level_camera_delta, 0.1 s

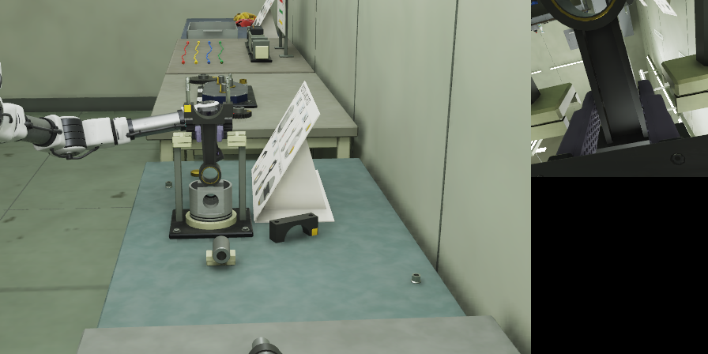R -128 425 1658, 7 0 -100, 100 -1 7, 35. Base. Camera 641, 0 30 95, 100 0 0

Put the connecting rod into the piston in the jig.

R499503500499500500465 B500500500
